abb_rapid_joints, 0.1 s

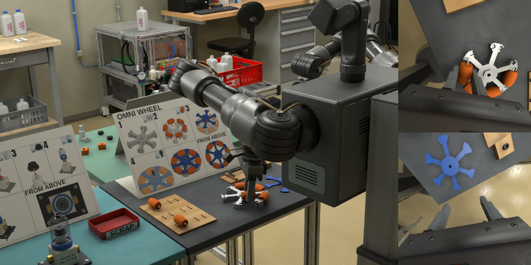R joints 109 37 -113 131 -72 4 -68, 410 -243 952, 0 0 -100, 94 -34 0, 70. L joints 102 -2 -116 123 -69 -3 88, 373 64 887, 6 10 -99, 84 -55 0, 29. Torso joints 732. Base. Camera -805 1187 1697, 73 -58 -34, -64 -77 -5
T_ROB_R: MoveAbsJ [108.7,37.0,-112.9,131.5,-71.7,3.7,-68.1], vmax, fine, tool0;
T_ROB_R: g_MoveTo 70.0;
T_ROB_L: MoveAbsJ [101.9,-1.9,-115.7,122.6,-68.7,-3.5,88.4], vmax, fine, tool0;
T_ROB_L: g_MoveTo 28.6;
Set_torso [732.4];
Set_base [0.0,0.0,0.0];

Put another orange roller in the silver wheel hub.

T_ROB_R: MoveAbsJ [108.7,36.9,-112.9,131.4,-71.7,3.7,-68.1], vmax, fine, tool0;
T_ROB_L: MoveAbsJ [102.2,-2.1,-117.0,122.6,-67.0,-3.7,88.6], vmax, fine, tool0;
T_ROB_L: g_MoveTo 20.7;
